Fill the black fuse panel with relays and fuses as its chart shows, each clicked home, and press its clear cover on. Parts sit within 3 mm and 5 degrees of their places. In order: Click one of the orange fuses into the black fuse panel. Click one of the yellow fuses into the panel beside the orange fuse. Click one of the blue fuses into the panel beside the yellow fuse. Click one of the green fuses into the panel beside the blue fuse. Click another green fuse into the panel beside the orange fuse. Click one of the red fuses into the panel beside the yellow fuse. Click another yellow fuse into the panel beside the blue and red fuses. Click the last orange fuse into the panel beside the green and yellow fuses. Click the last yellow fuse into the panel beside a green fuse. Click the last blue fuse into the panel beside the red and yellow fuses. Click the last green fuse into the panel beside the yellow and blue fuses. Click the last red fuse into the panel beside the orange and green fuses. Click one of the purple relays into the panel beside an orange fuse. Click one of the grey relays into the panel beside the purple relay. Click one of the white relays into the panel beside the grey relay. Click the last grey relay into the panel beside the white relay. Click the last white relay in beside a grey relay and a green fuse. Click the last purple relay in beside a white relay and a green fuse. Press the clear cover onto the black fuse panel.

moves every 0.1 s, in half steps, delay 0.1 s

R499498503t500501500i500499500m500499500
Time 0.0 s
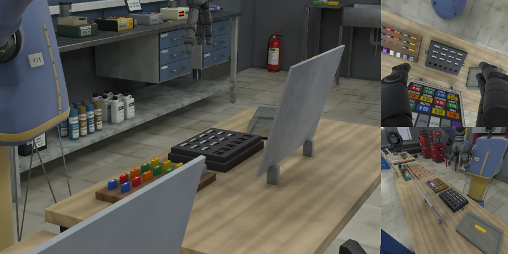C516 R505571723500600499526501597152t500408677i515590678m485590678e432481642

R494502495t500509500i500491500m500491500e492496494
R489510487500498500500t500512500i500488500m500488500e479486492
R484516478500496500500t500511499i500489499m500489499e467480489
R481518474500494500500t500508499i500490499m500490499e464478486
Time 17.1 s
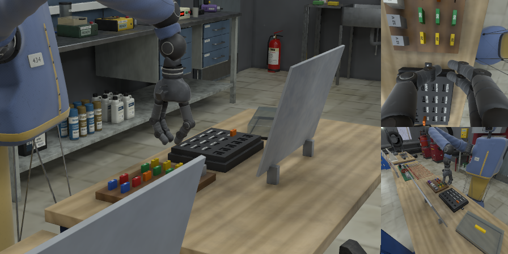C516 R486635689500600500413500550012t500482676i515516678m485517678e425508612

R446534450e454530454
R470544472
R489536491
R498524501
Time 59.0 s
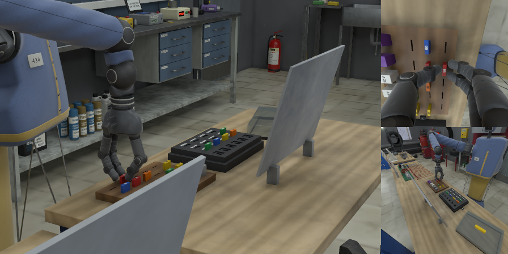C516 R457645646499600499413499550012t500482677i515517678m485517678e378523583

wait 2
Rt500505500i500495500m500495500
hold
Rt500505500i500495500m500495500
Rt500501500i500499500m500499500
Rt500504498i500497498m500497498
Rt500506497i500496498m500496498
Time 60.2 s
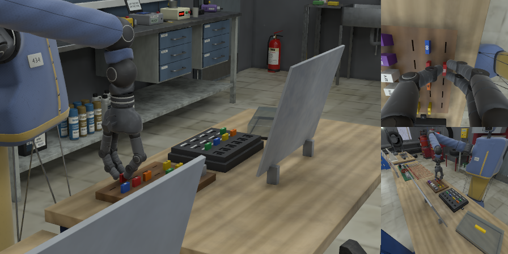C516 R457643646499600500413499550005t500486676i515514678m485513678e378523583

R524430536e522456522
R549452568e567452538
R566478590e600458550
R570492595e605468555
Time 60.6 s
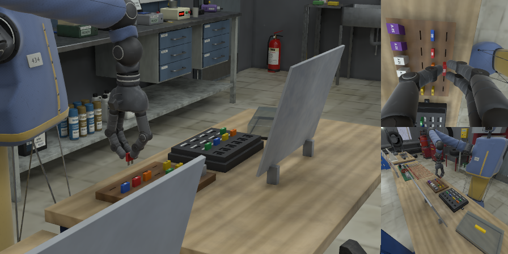C516 R463631654499600499413500550005t500486677i515513678m485513678e384513588

R570496595e602476556
R566496596502500499500e599482559
R568496596503500501500e597488561
R570498595e594492564
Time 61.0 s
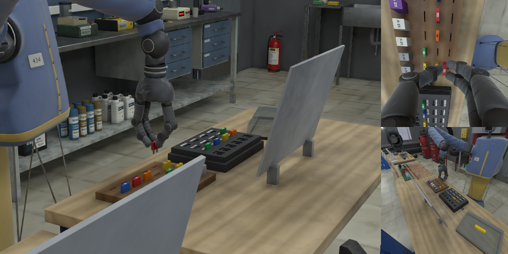C516 R478630674498600499413499550005t500486677i515513678m485513678e408506602

R571498597e590496566
R569496598502500499500e584500568
R568498596e581502571
R568498596502500499500e577504572
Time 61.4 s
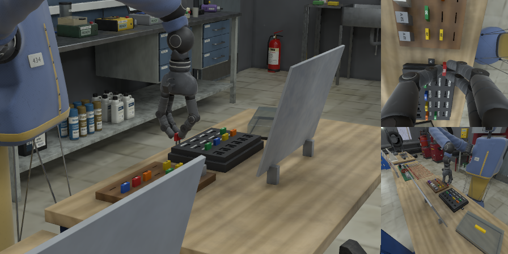C516 R494630695497600499413497550005t500486677i515513678m485513678e429503619

R568498596e574506575
R570498595502500499500e569508579
R564500589e561510573
R556504577e555514567
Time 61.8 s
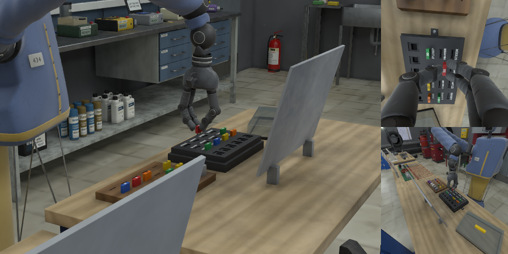C516 R509630716496600500413496550005t500486677i515513678m485513678e446503637

R542510558e543518549
R525514538e529518531
R514514523
R506512511
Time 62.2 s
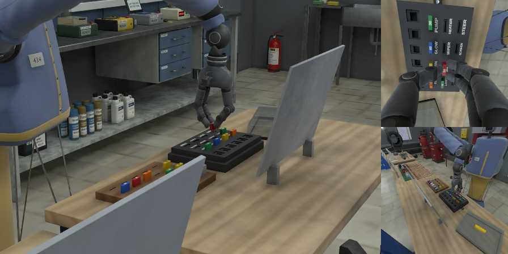C516 R519633729496600500413496550005t500486677i515513678m485513678e456506650

R502508506
R499506504
hold
R499500503
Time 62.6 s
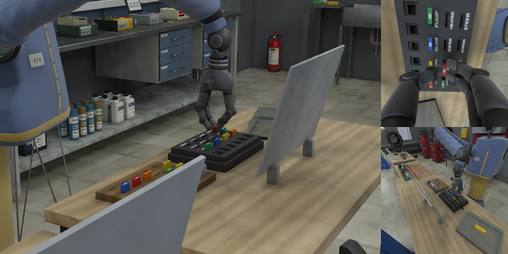C516 R520635730496600501413496550005t500486677i515513678m485513678e457508651

hold
hold
R499498503
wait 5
R499502503499498498500
R499506503499496496500
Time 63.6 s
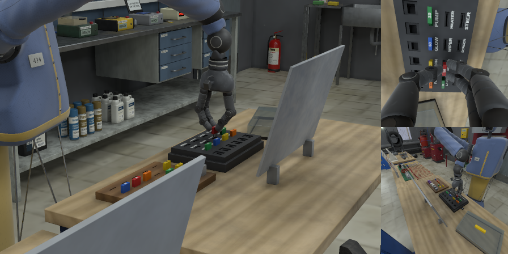C516 R520636730497600501413497550005t500486677i515513678m485513678e457508651

R497508503499496498500
R499506503
R499504503
R499504503
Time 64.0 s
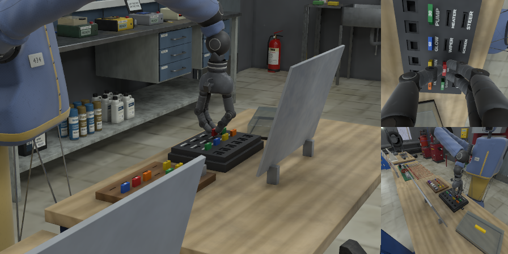C516 R520638730498600500412498548005t500486677i515513678m485513678e458509651

hold
R499502503
hold
hold
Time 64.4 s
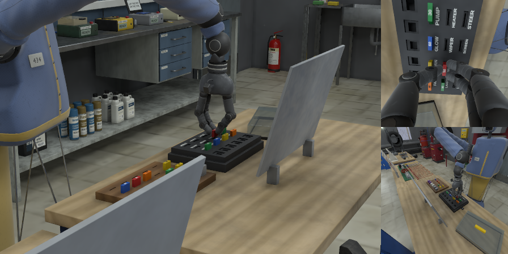C516 R520638730498600500412498548005t500486677i515513678m485513678e458509651

hold
R499504503t500513494i500491497m500491497
R499508503t500522489i500483493m500484493
R498512501t500528484i500478490m500478490
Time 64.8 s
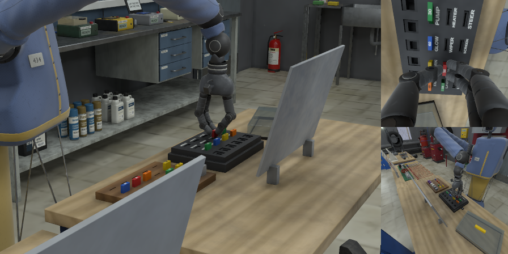C516 R520639730498600500412498548004t500487676i515513678m485513678e458510651

R498516501t500527485
R498516501i500478490m500478490
R498516501
hold
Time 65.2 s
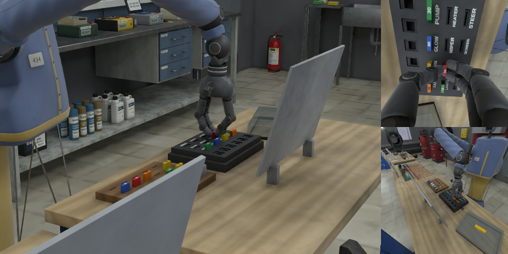C516 R520640730498600501412498548002t500488675i515513677m485512677e459511651

R499508503
R499502503
R499496503
hold
R499496503
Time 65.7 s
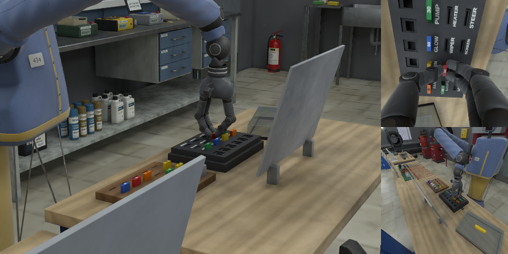C516 R520641730498600501412498548002t500488675i515513677m485512677e459511651

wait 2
Rt500514494i500488496m500488496
R497496503t500501500i500499500m500499500
Rt500499500i500501500m500501500
Rt500498499i500503499m500503499
Rm500502499
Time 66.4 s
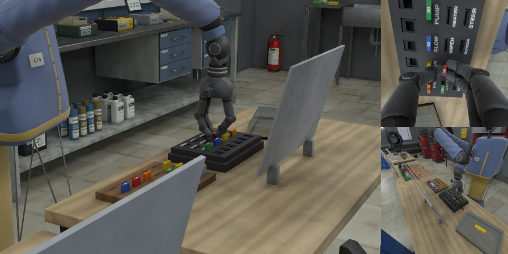C516 R520641730498600501412498548006t500486676i515514678m485514678e459511650

Ri500501500
hold
R497496503
R496488501
R496474501e491486499
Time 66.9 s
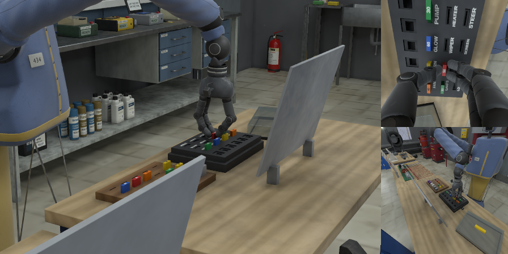C516 R520641730498600500412498548009t500484675i515516678m485515677e459511650

R486466483e479480481
R466470452t500500501e461482451
R450480423t500498501i500501500m500501501e447488427
R441492408e439496414
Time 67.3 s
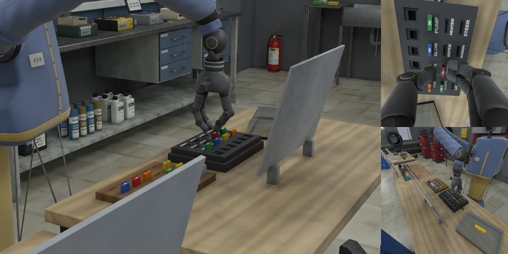C516 R517635725498600500412498548009t500484675i515516678m485516677e454507645

R437496400500502500500e432500412
R435498401t500499500e428502414
R434498404497502499500e426504419
R436498403e423506422
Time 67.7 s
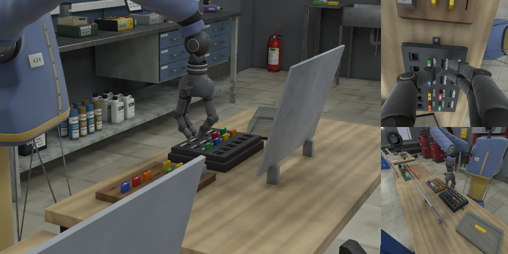C516 R503634704499600501413499549012t500482676i515517678m485517678e438505626

R436500403498502501500e419512423
R437502400e416516426
R447516418e433522440
R464534446
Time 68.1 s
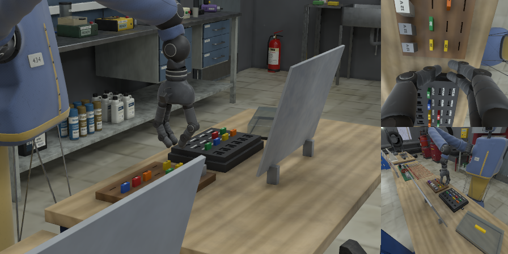C516 R489635681500600500413500550012t500482676i515517678m485517678e419507609

R481540474
R494534494
R499522503
R499514503
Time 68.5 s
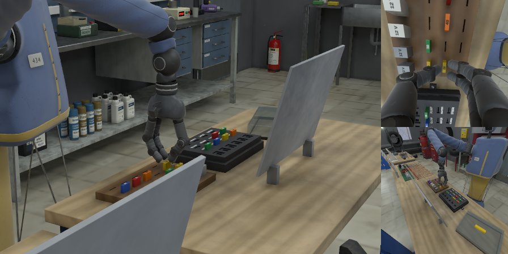C516 R484643674499600500413499550012t500482676i515517678m485517678e415513603

R498506501
R499502503
R499500503
hold
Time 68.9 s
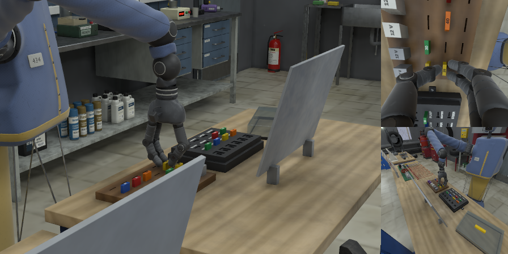C516 R484645673499600500413499550012t500482676i515517678m485517678e416514603

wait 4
Rt500504500i500496500m500495500
hold
Rt500504500i500496500m500494499
Rt500499500i500499500m500499499
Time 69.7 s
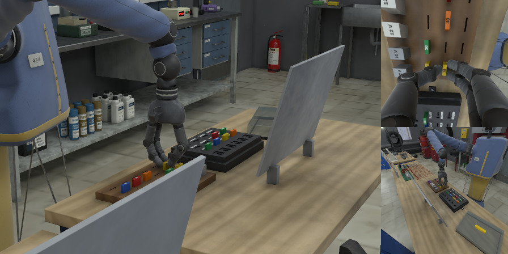C516 R484645673499600500413499550007t500484676i515515678m485514678e416514603

Rt500502499i500498499m500498499
Rt500506497i500496498m500496498
R499490503t500506498
R499476503
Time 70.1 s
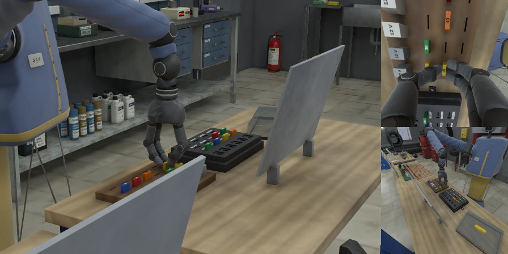C516 R484645673499600500413499550006t500485676i515513678m485513678e416514603

R501454508e489476506
R505430515e487462512
R520430538e511462528
R543452568e552474553
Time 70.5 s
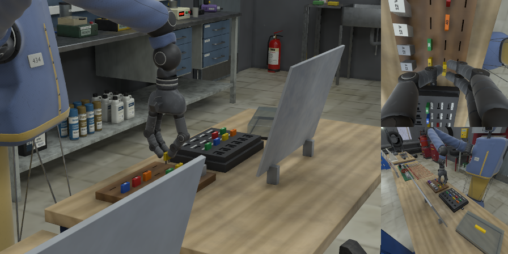C516 R485636675500600500413500550005t500485676i515514678m485513678e414509604

R559476593501500502500e578484568
R563492600501500504500e586494573
R563496600e584500574
R561496600503500501500e581504575
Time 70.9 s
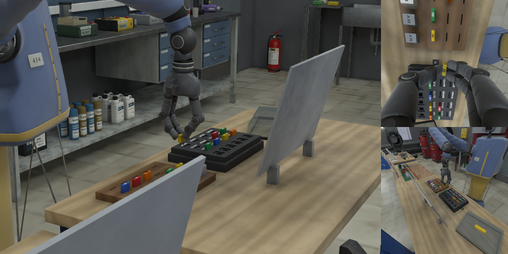C516 R497630692498600500413498550005t500485676i515514678m485513678e428503618

R555500594e571508572
R549504581
R537510562
R523514539
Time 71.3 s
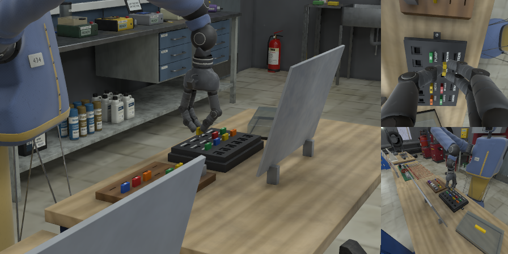C516 R509631712496600501413496550005t500485676i515514678m485513678e444504635

R511516522
R506512511
R502508506
R499504504
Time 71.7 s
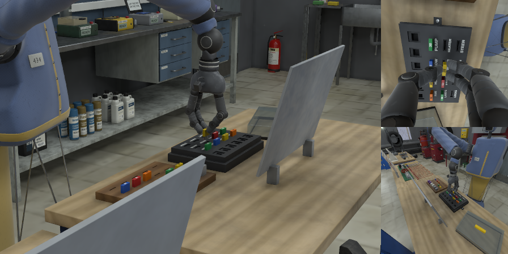C516 R513634718497600501413497550005t500485676i515514678m485513678e449506639

R499502504
R499500503
R499500503
hold
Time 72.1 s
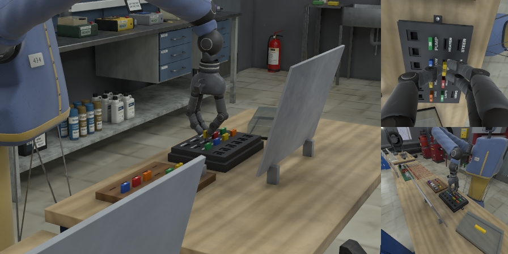C516 R513635718497600501413497550005t500485676i515514678m485513678e450507639

hold
hold
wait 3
R497502503500496500500
R497506503499494498500
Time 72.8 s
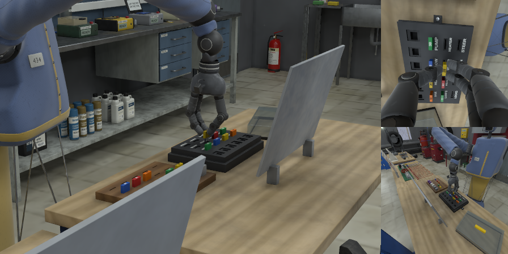C516 R513636718497600501413497549005t500485676i515514678m485513678e450507639

R498508501499494498500
R498506501
R499504503
R499504503
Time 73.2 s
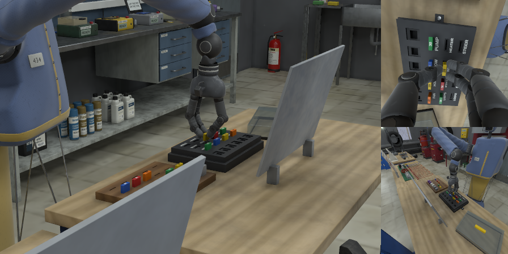C516 R513638718498600501411498546005t500485676i515514678m485513678e450508639

R499504503
hold
hold
R499500503
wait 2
R499504503t500507497i500494498m500495499
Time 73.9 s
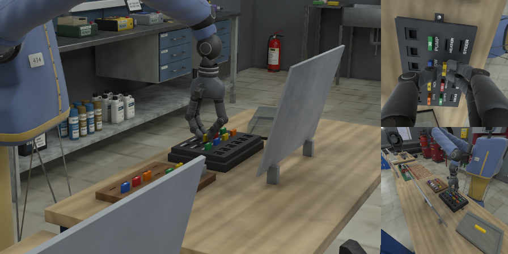C516 R513638718498600501411498546005t500485676i515513678m485513678e451509639

R499508503t500516492i500488495m500488495
R498512501t500525487i500480491m500480491e504506501
R498514501t500526486i500479490m500479490
R499514503
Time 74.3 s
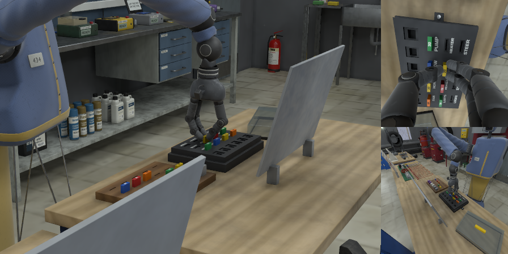C516 R513640718498600501411498546003t500487675i515513677m485512677e451509639

R499516503
hold
hold
R499500503
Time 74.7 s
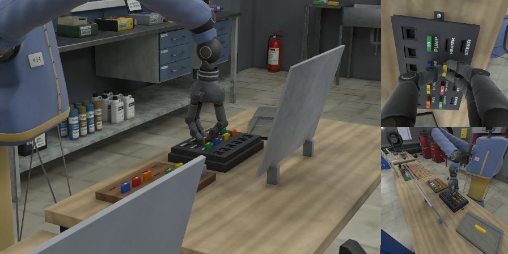C516 R513641718498600501411497546002t500488675i515513677m485512677e452510639

R499494503
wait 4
Rt500513494i500489496m500489496
R497496503t500501500i500499500m500499500
Rt500499500i500501500m500501500
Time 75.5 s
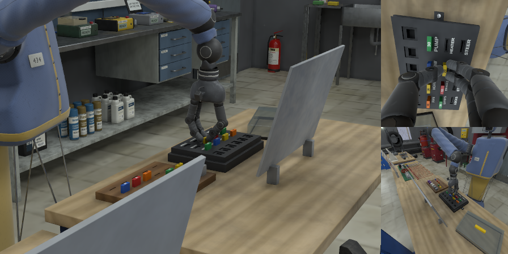C516 R513641718498600501411497546003t500487675i515513677m485512677e451510639

Rt500499500i500502500m500501500
Rt500500499
hold
Rt500501499m500500499
R497496503i500499499
R496486501t500502499
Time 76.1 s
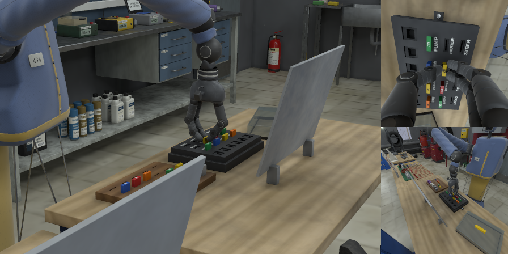C516 R513641718498600501411498546008t500484675i515515677m485514677e451510639

R496472501
R486468483
R468472453i500501501m500502501e459486458
R451480425t500498501i500502501m500503501e441490435
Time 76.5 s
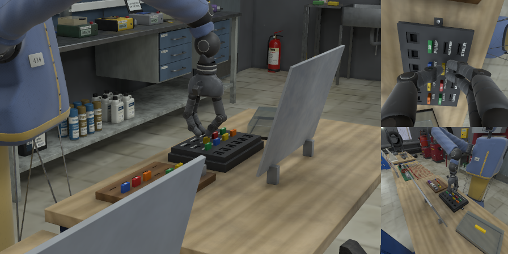C516 R511636715498600501411498546006t500486674i515514676m485514677e449507637

R442488409500502500500t500497502i500502501e431498423
R437498402t500496502i500502501e426504421
R437500402498502501500e423506422
R436498405498502501500m500501500e419508425
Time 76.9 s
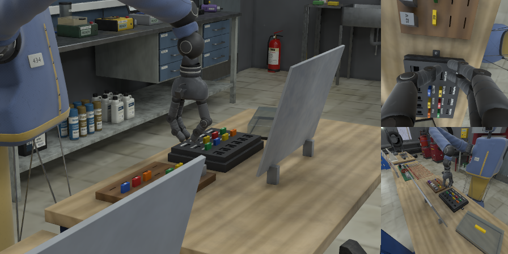C516 R498634695499600501412498547011t500483676i515516678m485516678e433506621

R438496404497502499500e416512426
R437498402497504499500e411514430
R437498402
R437500402498502501500
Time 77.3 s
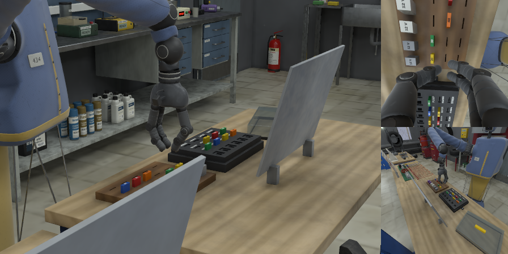C516 R485634673500600501413499549012t500482676i515516678m485517678e414507605

R438504404e408526443
R448518422
R468532453
R485540478496500501500
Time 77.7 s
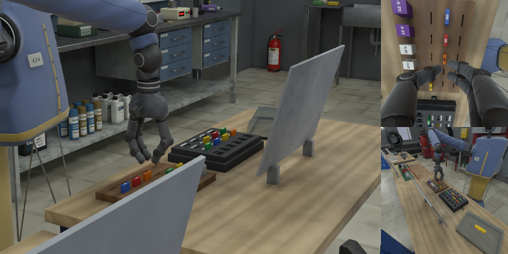C516 R473637654500600501413500550012t500482676i515516678m485517678e393513592

R496532493
R499520503
R497512503e505520494
R497506503e498528488
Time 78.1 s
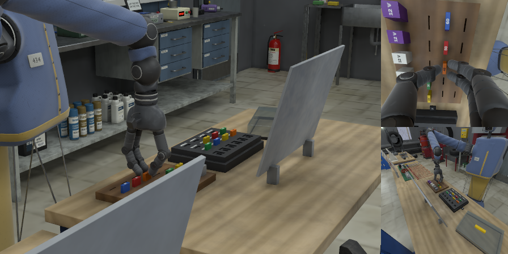C516 R472644652499600499413500550012t500482676i515516678m485517678e393517590

R498502501e498530488
R501500502e499522492
hold
hold
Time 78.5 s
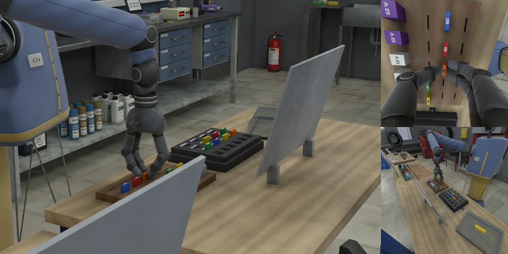C516 R472645652499600499413500550012t500482676i515516678m485517678e393522588

hold
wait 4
Rt500504500i500495500m500495500
hold
Rt500505500i500495500
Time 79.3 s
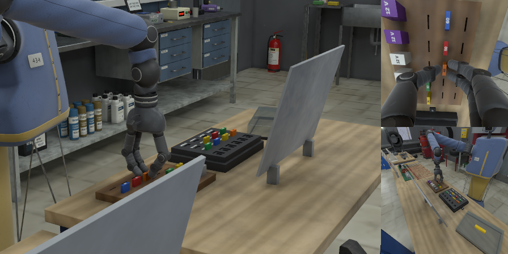C516 R472645652499600499413500550011t500483676i515516678m485516678e394522588

Rt500501500i500499500m500499500
Rt500503499i500497499m500498499
Rt500506497i500495498m500496498
R499490503
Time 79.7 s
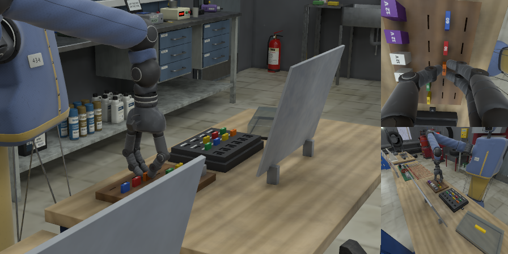C516 R472645652499600499413500550006t500485677i515513679m485514678e394522588

R499478503t500506498i500495498m500495499
R500456506
R504430511
R517430534m500495498e515462520
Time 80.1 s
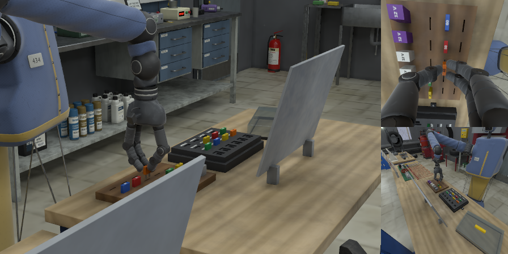C516 R472639652500600499413500550005t500485677i515513678m485513678e392520588

R540450567501500502500e557458541
R557474593e589466556
R563490600501500502500e597478560
R561496600501500502500e595486560
